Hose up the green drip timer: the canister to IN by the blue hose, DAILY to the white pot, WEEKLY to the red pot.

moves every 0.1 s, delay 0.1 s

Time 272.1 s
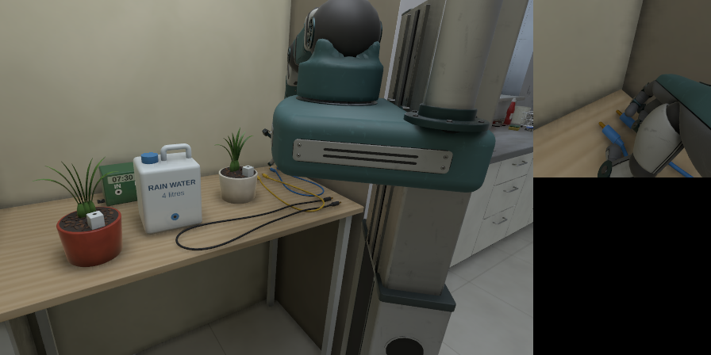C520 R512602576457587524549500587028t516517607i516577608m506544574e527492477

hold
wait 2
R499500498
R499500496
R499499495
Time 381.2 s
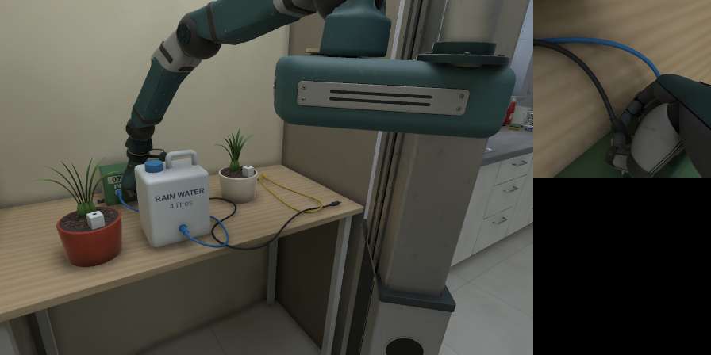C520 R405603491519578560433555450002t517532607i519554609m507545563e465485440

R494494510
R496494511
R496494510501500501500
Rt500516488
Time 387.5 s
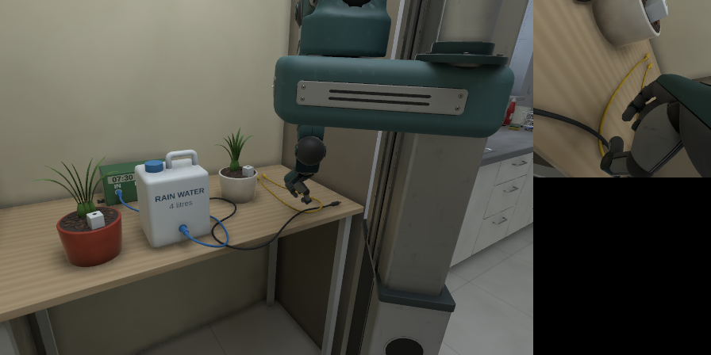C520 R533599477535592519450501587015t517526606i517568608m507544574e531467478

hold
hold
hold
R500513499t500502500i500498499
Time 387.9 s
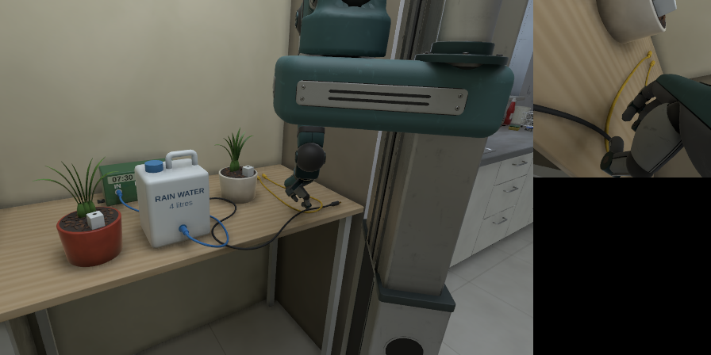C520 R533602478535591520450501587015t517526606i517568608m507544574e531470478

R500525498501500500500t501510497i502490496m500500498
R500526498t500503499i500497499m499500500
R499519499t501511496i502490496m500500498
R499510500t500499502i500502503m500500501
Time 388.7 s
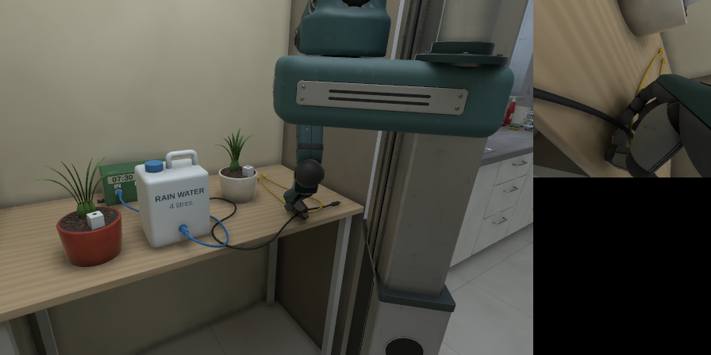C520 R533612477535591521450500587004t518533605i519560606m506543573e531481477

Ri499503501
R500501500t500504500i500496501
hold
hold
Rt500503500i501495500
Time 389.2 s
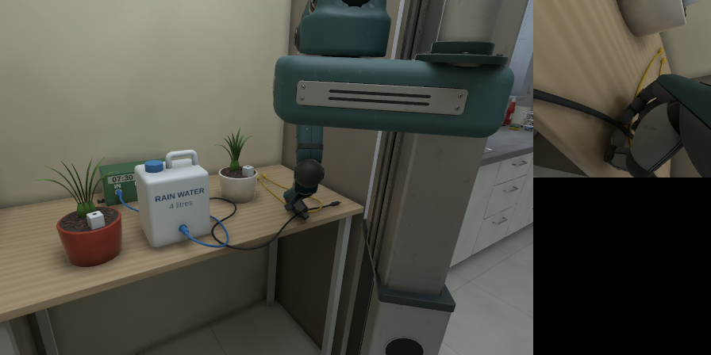C520 R533612477535591521450500587003t518534606i518560608m506543574e531481477

Ri501495500
Rt500497500
Ri500496500
Ri500496500
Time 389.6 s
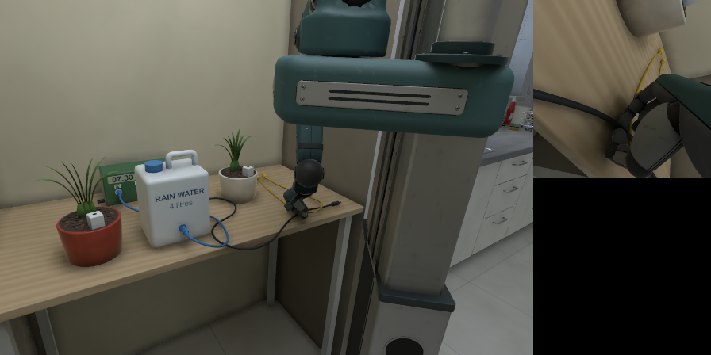C520 R533612477535591521450499587000t518535606i519556608m506543574e531481477

Ri500496500
Ri501496500
hold
Ri501496500
Ri500496499
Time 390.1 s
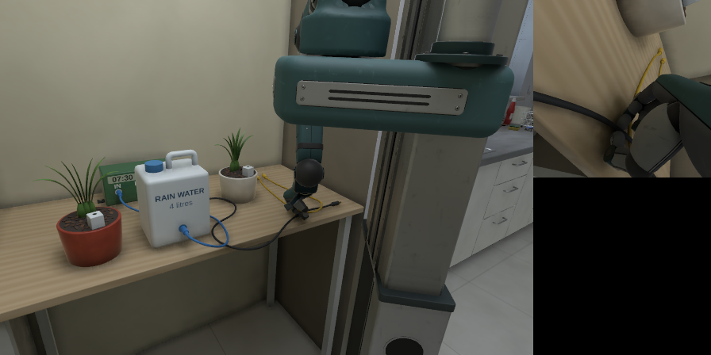C520 R533612477535591521450499587001t518532606i520552607m506543574e531481477

Rt500503499i500498499m500500499
Rt500507497i501496497m500500497
Rt500510496i501493496
Ri501492495m500500497
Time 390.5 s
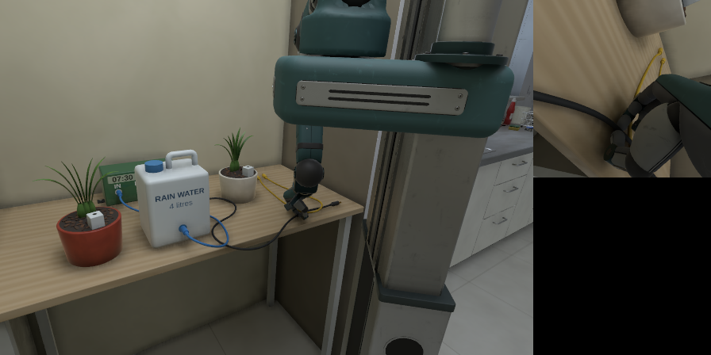C520 R533612477535591521450499587000t518534606i520551607m506544573e531481477

Rm500500497
Rt500508496m500500497
Rm500500497
Rm500500497
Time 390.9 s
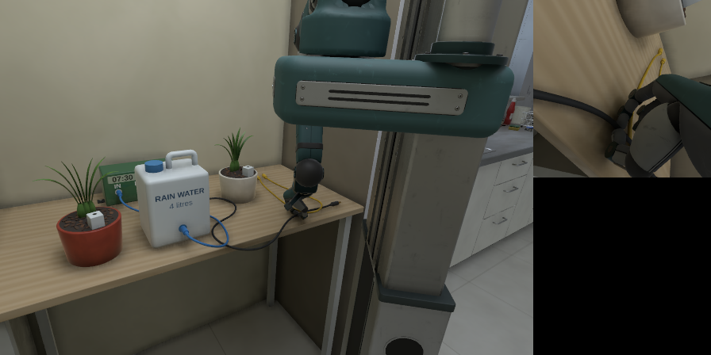C520 R533612477535591521450500587000t519535606i521550607m506544569e531481477

R501500501499500499500i500492496m500500497
R500490504497499499500m500500497
R499478507494499499500m500500497
R496465509492498500500t499506498i501494497
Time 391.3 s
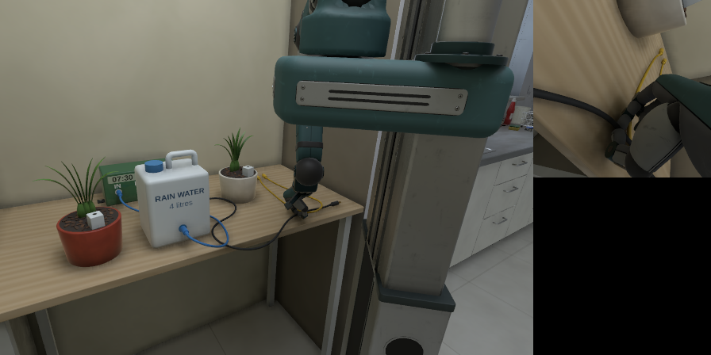C520 R533611478535592519450501586000t519535606i519550607m506544566e531478477

R493459510491497499500m500501498
R490456511491496499500t500505498i501495497
R487456511492495499500t500506497i501494496m500501499
R485457511493495500500t500507497i502493496
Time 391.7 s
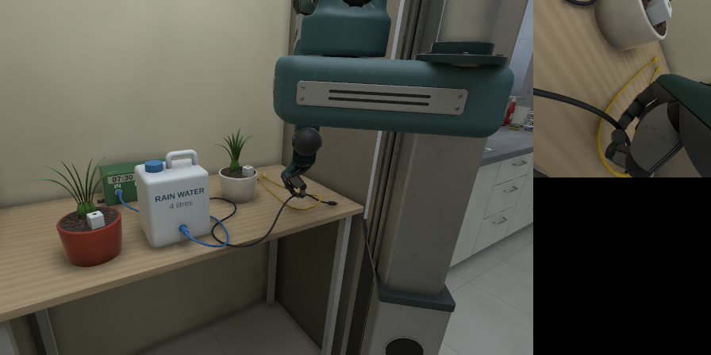C520 R530595481536593510446512583000t518535607i519550608m506544563e528456477

R483458511494496500500t500508496i502492495
R480459511495497501500t500509496
R478461512496497501500t500510495i502491494
R479462515496498501500t500508496i502492495
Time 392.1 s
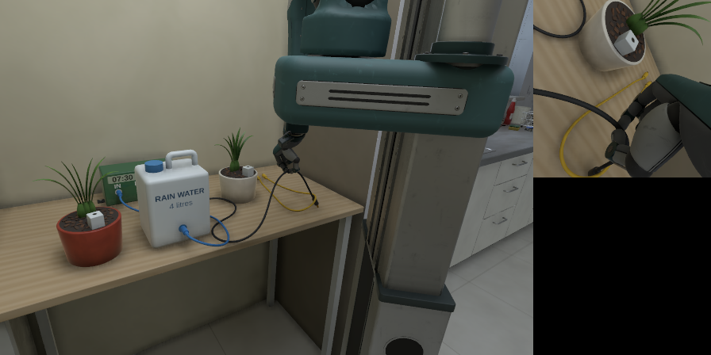C520 R523577485536593504441519578000t518535606i519550608m507545563e523433470

R482462519497500502500t500509496
R491466526498503502500t500508496
R500473533499505502500t500505498i501494497
R513485537501507501500i501495497
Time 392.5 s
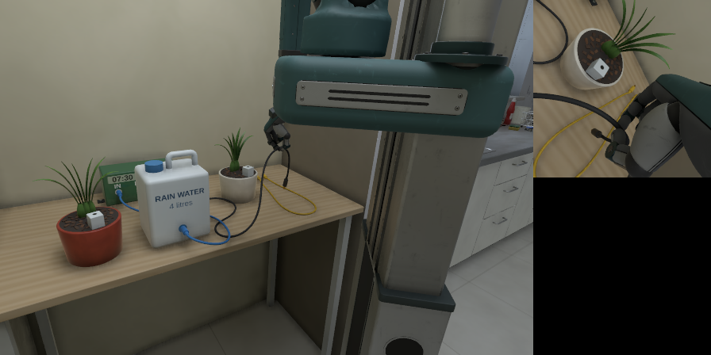C520 R515561493534594501440521577000t518535606i519550608m507545563e520418460

R522494537503508501500
R529501535505509501500
R531503532506508500500
R528507527505506500500
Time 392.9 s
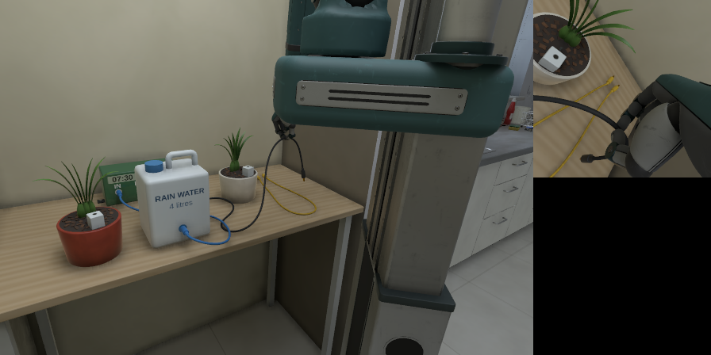C520 R522558508532595500449517584000t518535607i519550608m507545563e526417461

R524509521505505499500t500506497i502494496
R518509514504503499500t500507496i502493495
R512507509503502499500t500508496i501492495
R506504504t499505498i498495497
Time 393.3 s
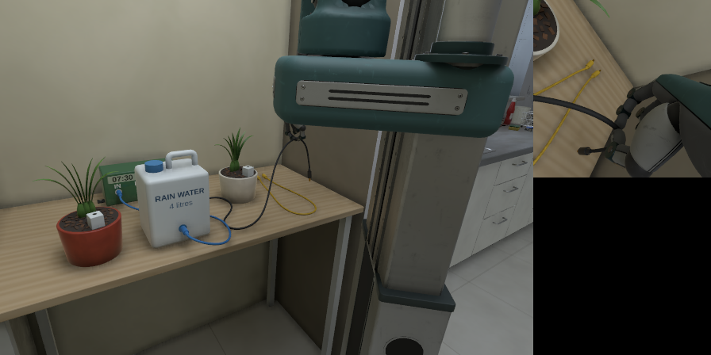C520 R532561518532595503455512589000t519535607i522550608m506545563e532423465

hold
R501500500
Rm500500501
hold
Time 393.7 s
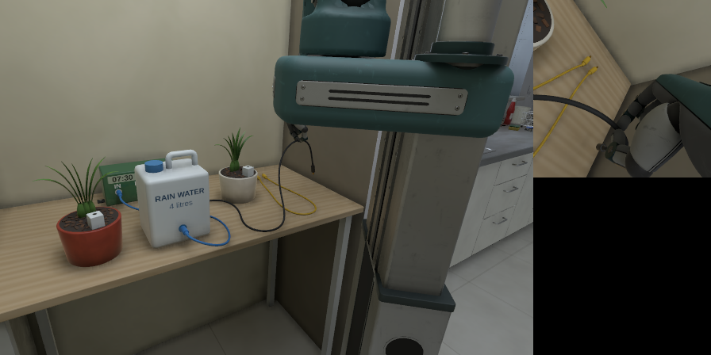C520 R533562519532595504456511589000t518535607i519550608m507545563e532424466

hold
hold
hold
hold
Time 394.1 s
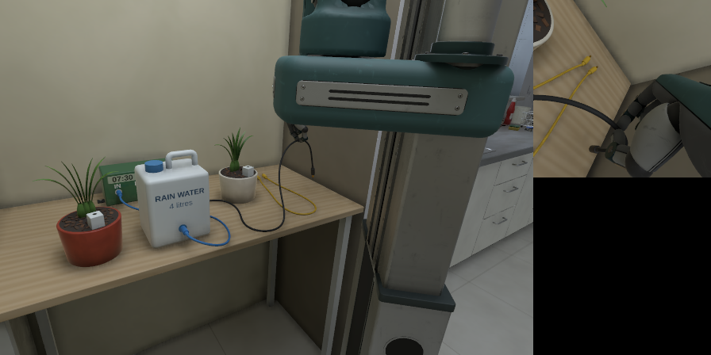C520 R533562519532594504456511589000t518535607i519550608m507545563e533424466

hold
hold
hold
hold
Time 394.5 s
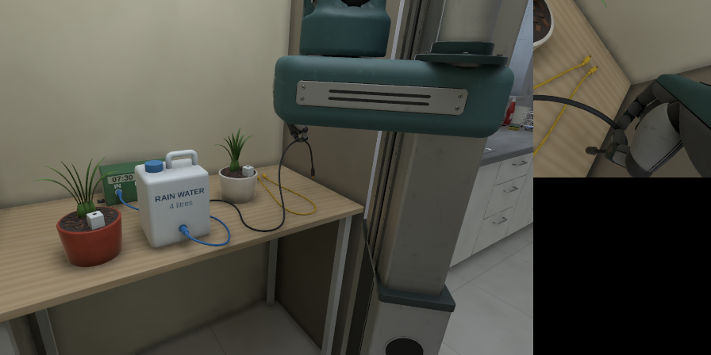C520 R533562519532594504456511589000t518535607i519550608m507545563e533424466

hold
hold
hold
hold
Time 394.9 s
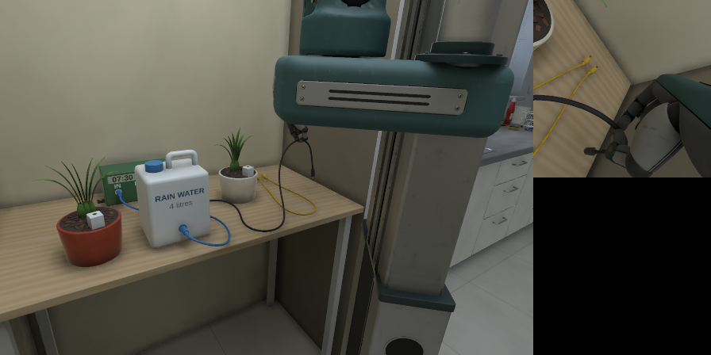C520 R533562519532594504456511589000t518535607i519550608m507545563e533424466

hold
R501509501501501500500
R503519503502502501500
R503527503
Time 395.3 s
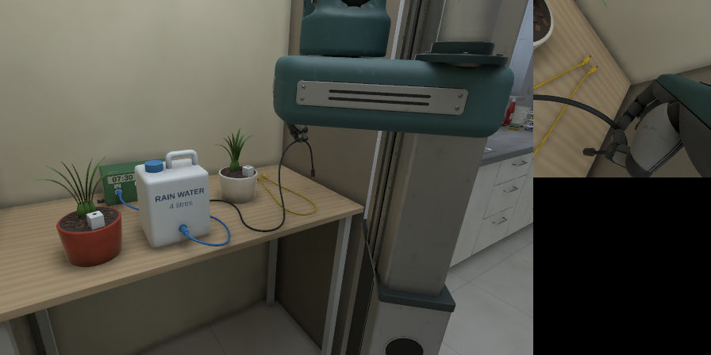C520 R533563519532595505456510589000t518535607i519550608m507545563e533425466

R501531501
R497532497
R493530493501499500500
R487525488501498500500
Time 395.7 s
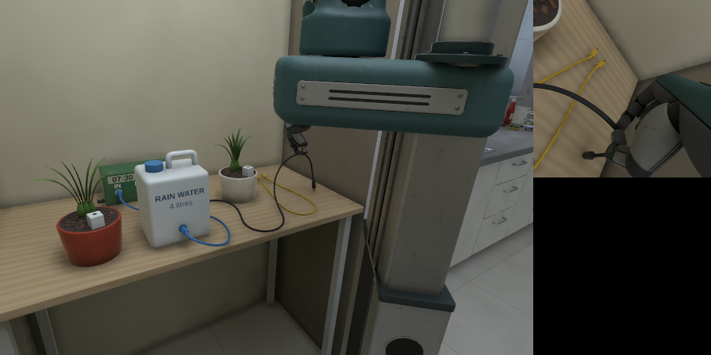C520 R534575520532595505457509590000t518535607i519550608m507545563e533436472

R482521485501497501500
R480520483502496501500
R480521482502496501500
R482522481501496501500
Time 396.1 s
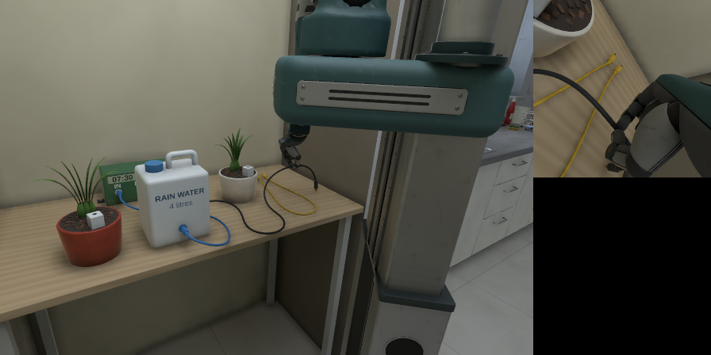C520 R528585514531595508454507588000t518535607i519551608m507545563e529445474

R484523482501497501500
R485524483501497501500
R487524484501497500500
R490521487500497500500
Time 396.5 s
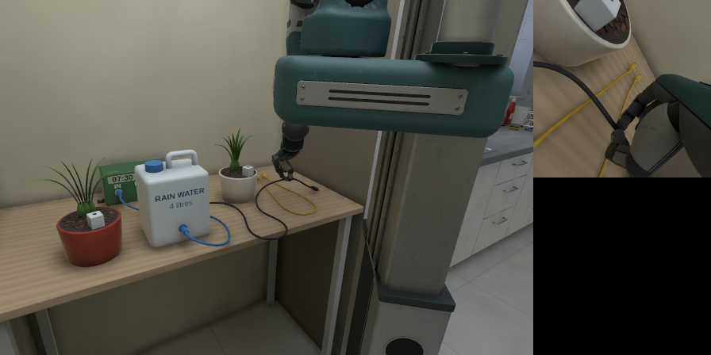C520 R521595506529595511450505586000t518535607i519551608m507545563e524454476

R493517490500498500500
R496509495
R498503498
R499500500
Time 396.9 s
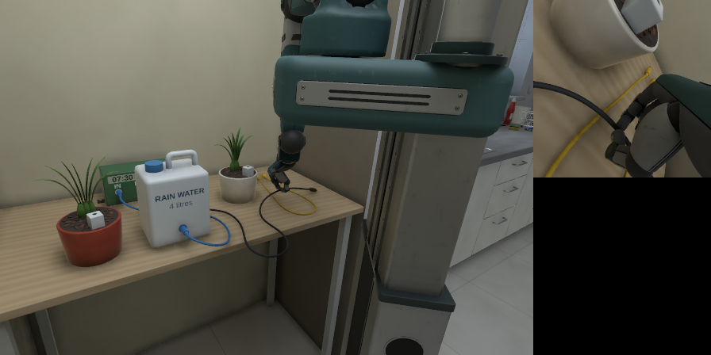C520 R519602502529595512447505585000t518535607i519551608m507545563e521461477

hold
hold
hold
hold
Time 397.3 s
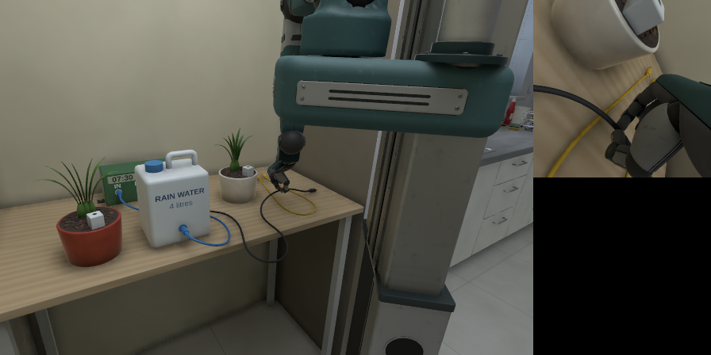C520 R518602502529595512447505585000t518535607i519551608m507545563e521461477

hold
hold
hold
R500502500
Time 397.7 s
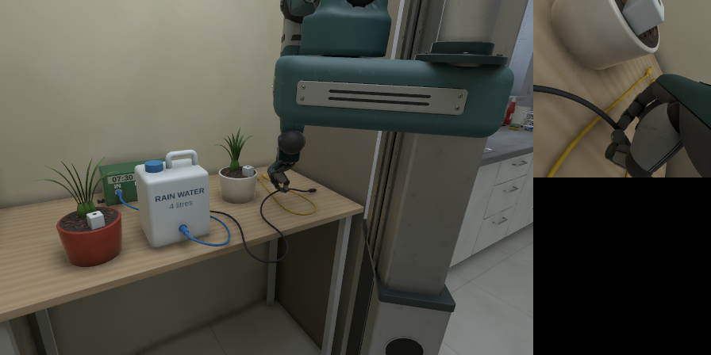C520 R518602502529595512447505585000t518535607i519551608m507545563e521461477

R500504500t499501499i500500498m500500502
R500505500t498492501i498514500m500499505
R500505500t498484501i497524500m500499509
R500504500t497484501i497523500
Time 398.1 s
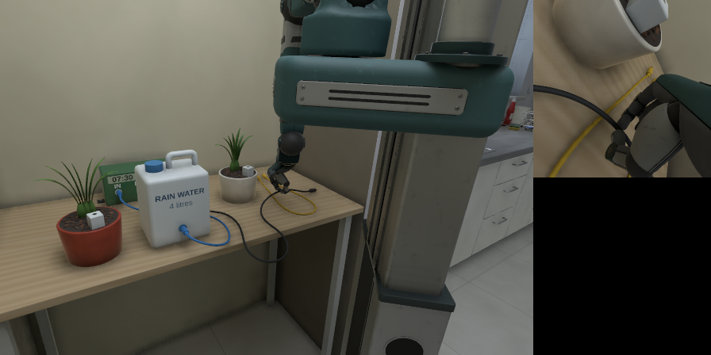C520 R518603502529595512447505585001t518533607i519554608m507544565e521462477

R500502500t499489500m500500506
Rt499495499
Rt501498499
hold
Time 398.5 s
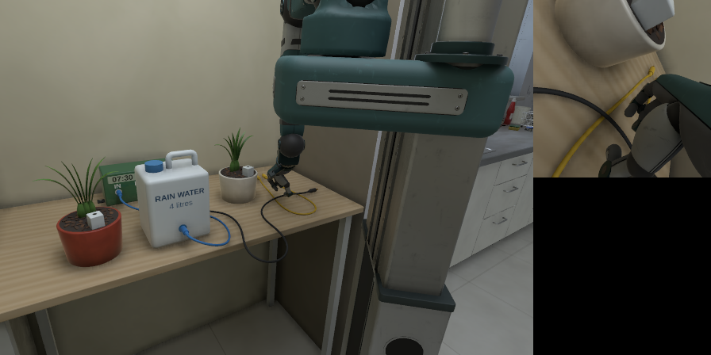C520 R518604502529595512447505585028t515517608i516577608m507544574e521464477

hold
hold
hold
hold
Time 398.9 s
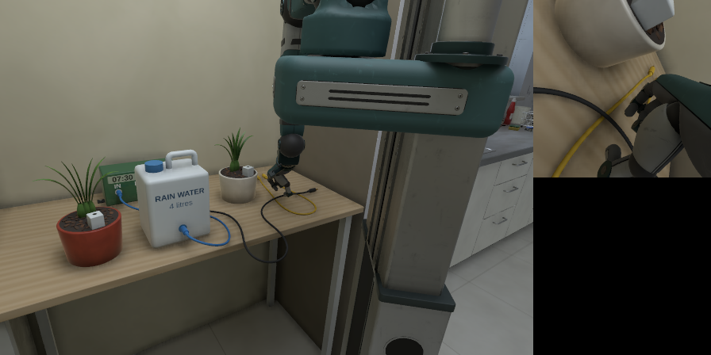C520 R518604502529595512447505585029t516516607i516577608m507544574e521464477

hold
hold
hold
hold
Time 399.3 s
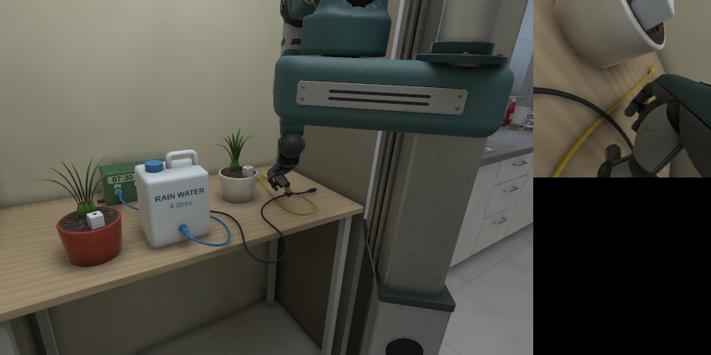C520 R518604502529595512447505585029t516516607i516577608m507544574e521464477

hold
hold
hold
hold
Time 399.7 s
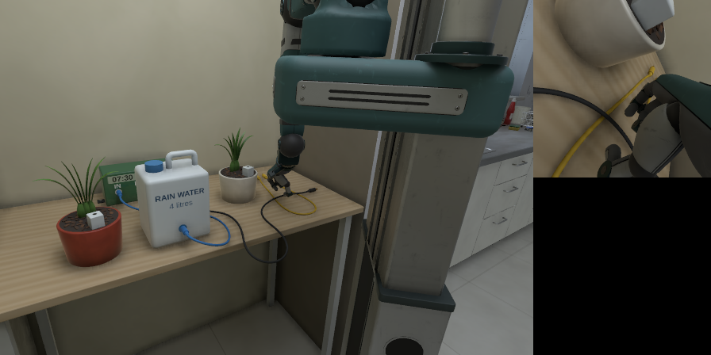C520 R518604502529595512447505585029t516516607i516577608m507544574e521464477

hold
hold
hold
hold
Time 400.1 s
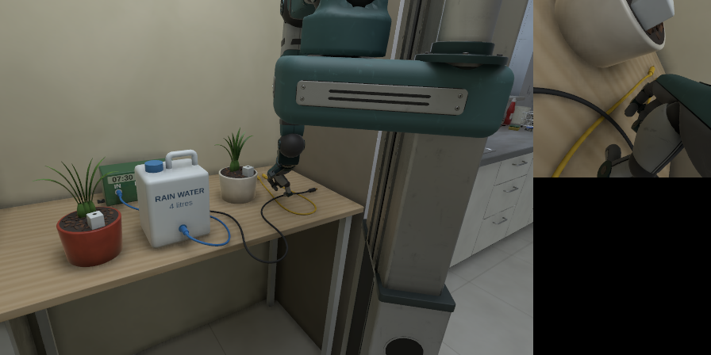C520 R518604502529595512447505585029t516516607i516577608m507544574e521464477

hold
hold
R503490502
R508481506501501499500
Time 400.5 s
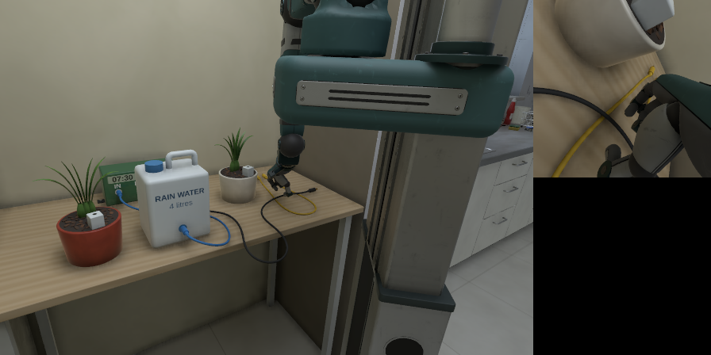C520 R518604502529595512447505585029t516516607i516577608m507544574e521464477

R520480515503502498500
R531484523505502496500
R538488528505502495500
R541492529505502494500
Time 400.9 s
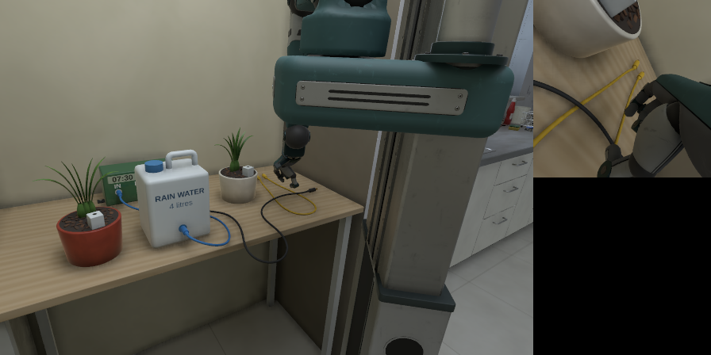C520 R526597508532594515449503586029t516516607i516577608m507544574e527457477

R542495529505502494500
R541497529505502494500
R536504525505502494500
R527511519504501495500
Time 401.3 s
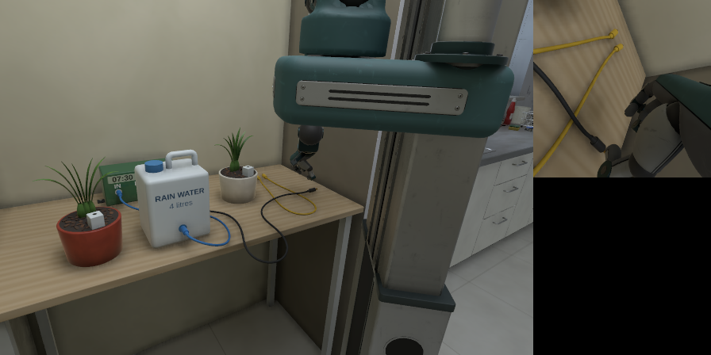C520 R542594522540589521452501588029t516516607i516577608m507544574e537458477

R515516511
R506517503
R501511499
R500504499
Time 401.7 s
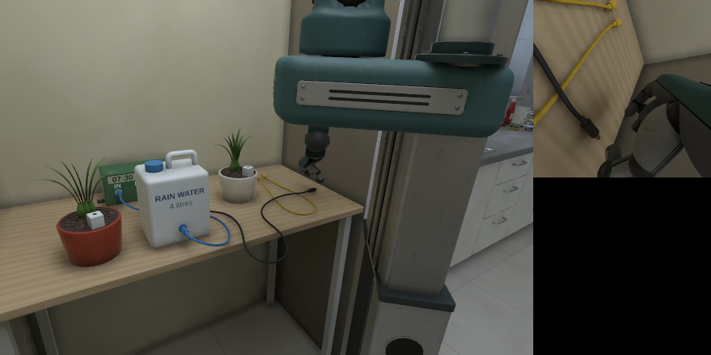C520 R549600527544587523453500588029t516516607i516577608m507544574e542466477

hold
hold
R500504500498503503500t500505500i501495500
R500509500497506506500
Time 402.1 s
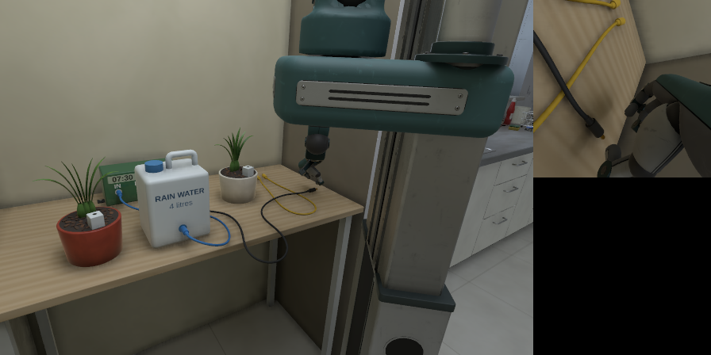C520 R549601527544587523453500588029t516516607i516577608m507544574e542467477

R500515501497507507500i501495500
R500519502498506506500t500503500i500495500
R500519501i500495500
R499516499i501495500
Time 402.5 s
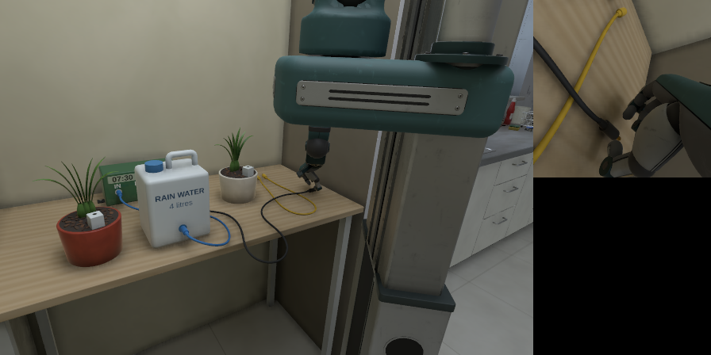C520 R549608527538591516462500592020t516522607i517570608m507544574e542471477

R499509499t501503500i501495500
Rt501504500i501495500
R500500500i500495500
Rt500504500i500495500
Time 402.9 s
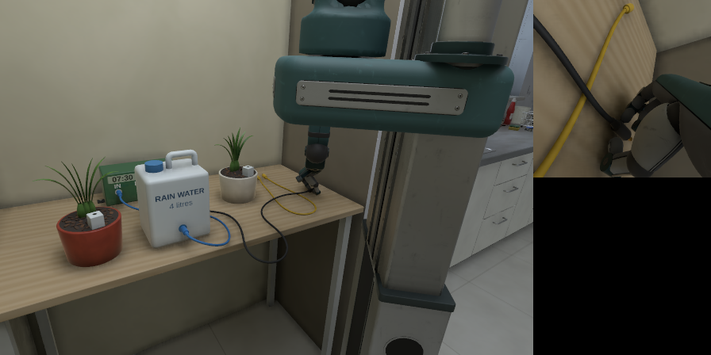C520 R549611527538591516462500592013t517525607i518564608m507544574e542475477

Ri500495500
Rt501504500i501495500
R501500497t501504499i501494499
R502500495500501500500t501504499i501494499
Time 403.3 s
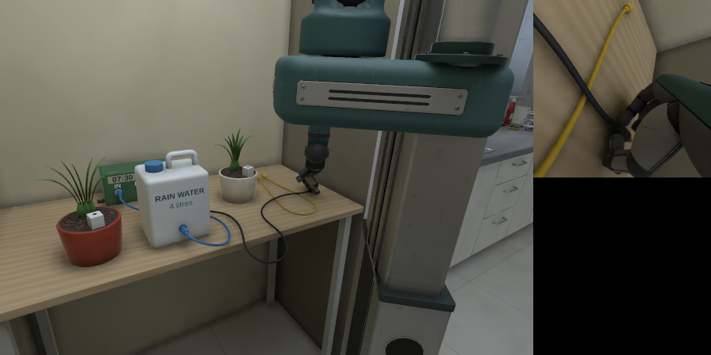C520 R549611527538591516462500592006t517530607i518558608m507544574e542475477

Rt500503498i501496498
Rt501510495i502490494m500500497
Rt501517491i503484488
Rt502518490i504482486m500500497
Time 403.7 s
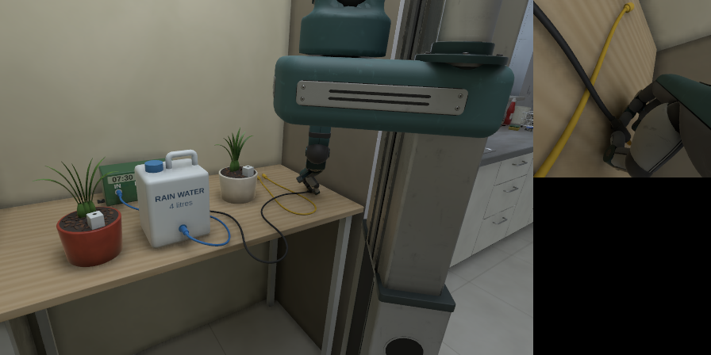C520 R550612526538591516462500593003t518532606i519557609m507544573e542475477

Rt501519489i504479485m500500497
Rm500500497
R501500500m500500497
Rt502518490m500500497
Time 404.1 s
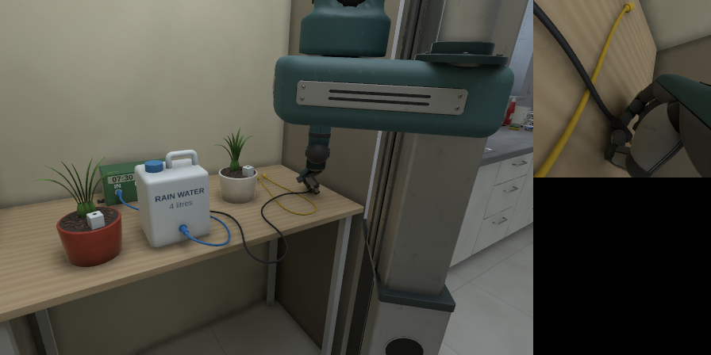C520 R550612526538591516462500593002t518534606i518557609m507544569e543475477

hold
Rm500500497
hold
Ri505479484m500500497
R500495500
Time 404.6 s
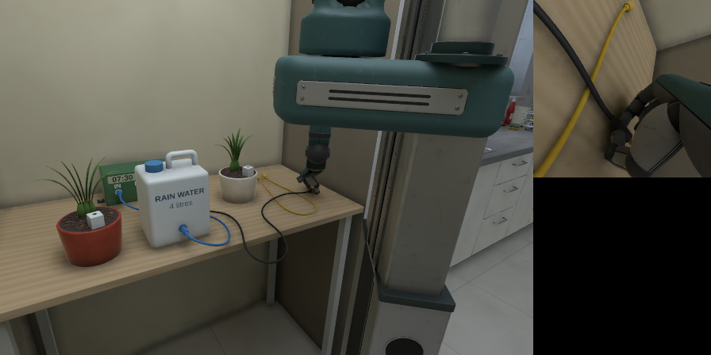C520 R550611526538591516462500593002t518534606i518557609m507544565e543475477

R500485500
R499474499501502501500t501518490m500501499
R495466496502504504500
R491466493504507508500
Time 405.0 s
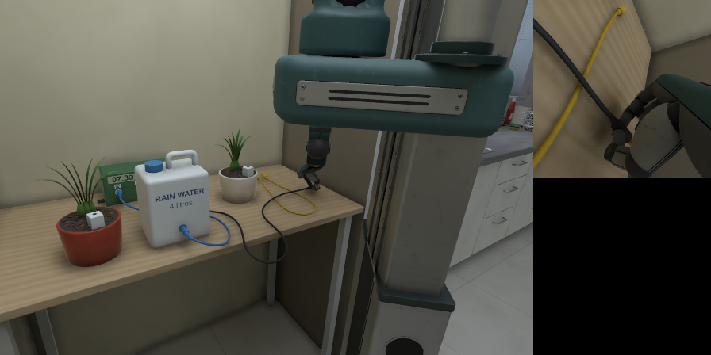C520 R550606526537591516463499593002t519534606i518557609m507544563e543469477

R488471491506510510500
R487479489507511512500
R486483489508511513500
R486486489508511514500
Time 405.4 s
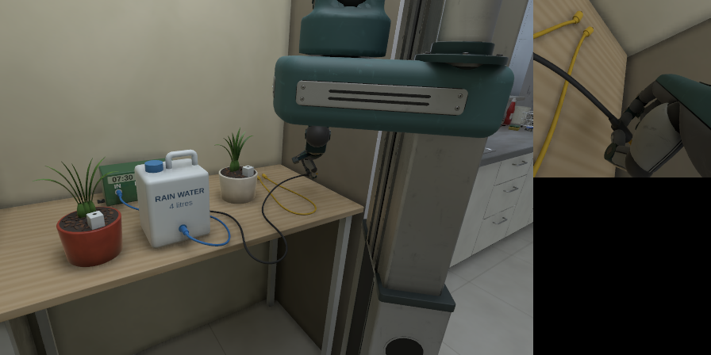C520 R545594522526595519476488596002t518534606i518557609m507545563e541458477

R486488488507511514500
R486490488507510514500
R485490488507510514500
R485490488507509515500
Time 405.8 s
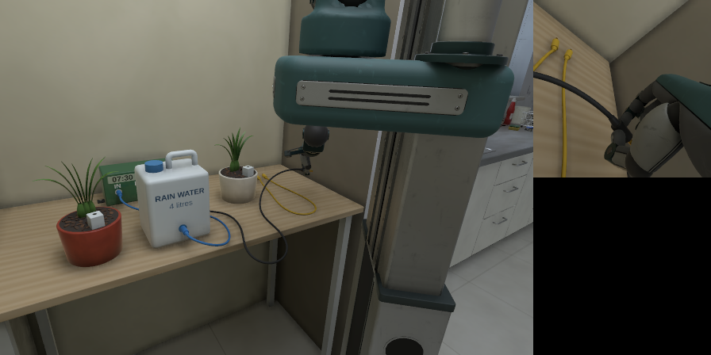C520 R539588517510596525495475597002t518534606i518557609m507545563e539456477

R485491488507509515500
R486492489508508515500
R486492489507508515500
R485492488507508516500
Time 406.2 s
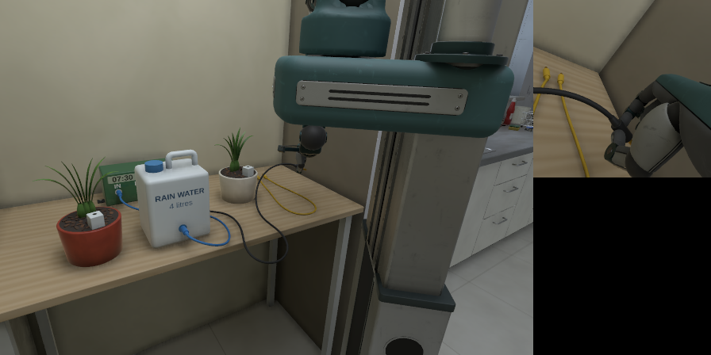C520 R532584513493594534514467593002t518534606i518557609m507545563e536457477

R485492488507507516500
R485493488506507516500
R485493488506506517500
R485493488506506517500t501517491i505478483
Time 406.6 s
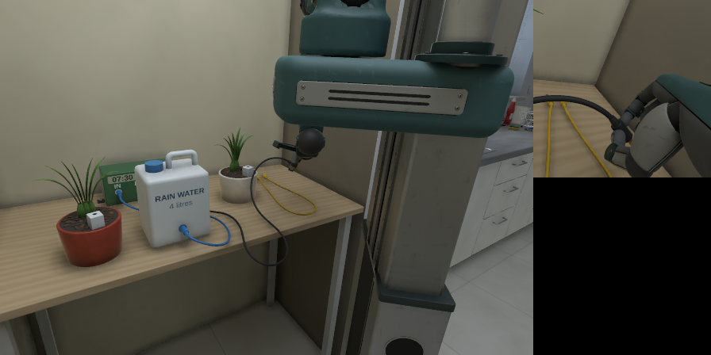C520 R526580508475587544532465588002t518534606i518557609m507545563e533459477

R485493488506505517500
R485493488506505517500
R485493488506504518500
R485493488505504518500
